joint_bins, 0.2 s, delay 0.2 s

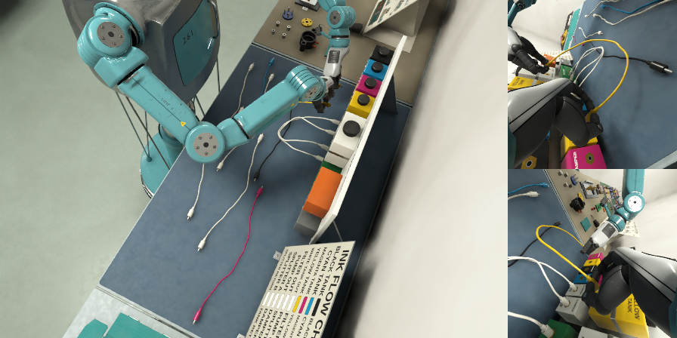R joints 58 13 -60 87 53 -62 -38, 526 41 152, 42 -1 -91, 3 100 0, 0, tips 19 36 105, 19 57 107, 6 46 62. L joints 59 48 -76 86 94 -39 -76, 528 198 62, 41 0 -91, 0 100 0, 1, tips 18 -35 106, 20 -57 108, 6 -45 62. Torso joints 392. Base. Camera 550 -673 1088, -13 42 -90, 91 41 6

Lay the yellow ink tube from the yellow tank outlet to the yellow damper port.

129 126 129 121 131 130 123 0 128 127 129 128 128 128 128 128 128 128 124 130 120 130 127 122 0 129 127 127 129 129 127 128 128 128 128 128 128 128
